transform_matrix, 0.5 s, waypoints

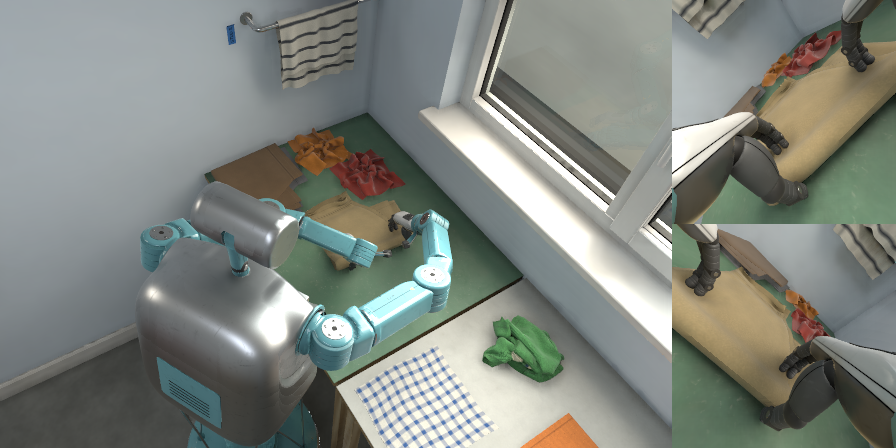R 664 -166 819, 4 6 -100, 53 84 7, 57, tips 15 11 124, 21 83 125, 4 83 125. L 501 -62 819, 5 6 -100, -59 -80 -8, 57, tips 15 -11 125, 21 -83 125, 4 -82 125. Base. Camera -391 -488 2218, 55 29 -78, 50 -86 3
right matrix: -0.847 0.530 0.038 0.664 0.531 0.845 0.065 -0.166 0.002 0.075 -0.997 0.819; gripper: 0.057; thumb: 0.015 0.011 0.124; index: 0.021 0.083 0.125; middle: 0.004 0.083 0.125
left matrix: 0.805 -0.592 0.047 0.501 -0.594 -0.802 0.062 -0.062 0.001 -0.078 -0.997 0.819; gripper: 0.057; thumb: 0.015 -0.011 0.125; index: 0.021 -0.083 0.125; middle: 0.004 -0.082 0.125
base: 0.000 0.000 0.000

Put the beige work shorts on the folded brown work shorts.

right matrix: -0.847 0.530 0.036 0.664 0.531 0.845 0.062 -0.166 0.003 0.072 -0.997 0.817; gripper: 0.045; thumb: 0.015 0.018 0.124; index: 0.021 0.078 0.125; middle: 0.004 0.078 0.125
left matrix: 0.805 -0.592 0.042 0.500 -0.594 -0.803 0.056 -0.062 0.001 -0.070 -0.998 0.817; gripper: 0.047; thumb: 0.015 -0.016 0.125; index: 0.021 -0.078 0.125; middle: 0.004 -0.078 0.125
